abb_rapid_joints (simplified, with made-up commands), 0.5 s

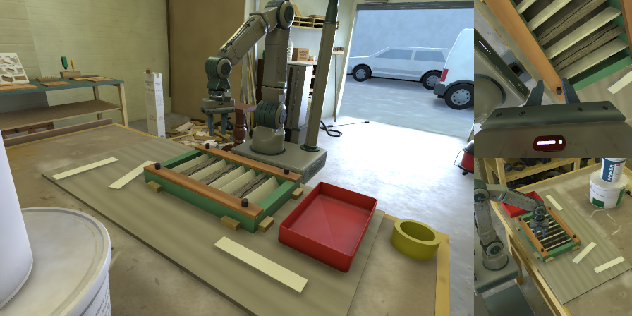R joints -2 -6 -12 133 -1 53 -72, 355 -54 150, 0 0 -100, 89 -45 0, 38. Torso joints 503. Base. Camera 1097 546 463, -76 -52 -40, -58 81 4
MoveAbsJ [-1.8,-6.1,-11.7,133.1,-1.2,52.9,-72.2], v10, fine, tool0;
g_MoveTo 37.5;
Set_torso [502.7];
Set_base [0.0,0.0,0.0];

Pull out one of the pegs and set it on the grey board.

MoveAbsJ [1.1,-3.1,-18.8,136.9,-1.4,45.7,-103.3], v150, fine, tool0;
Set_base [-0.1,0.0,0.0];
